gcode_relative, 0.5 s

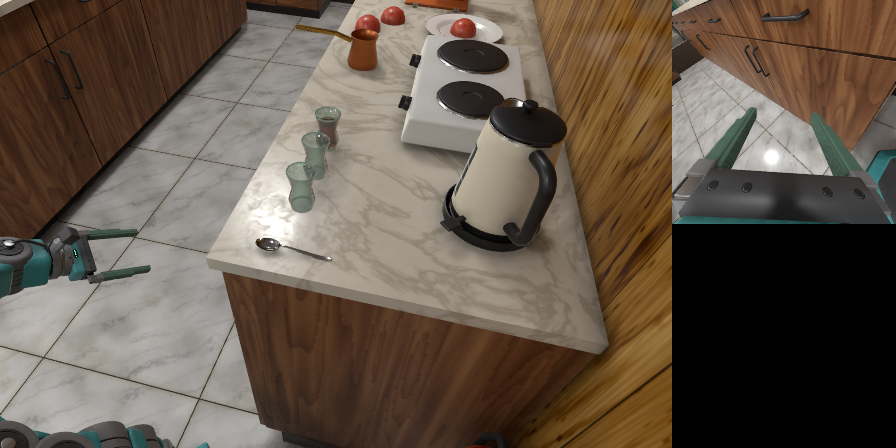R 461 -122 754, 15 -86 -48, -93 4 -36, 80. Camera -268 -149 1489, 57 -38 -72, -52 -85 4

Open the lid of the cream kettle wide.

G91 G1 X0.2 Y-0.4 Z49.5
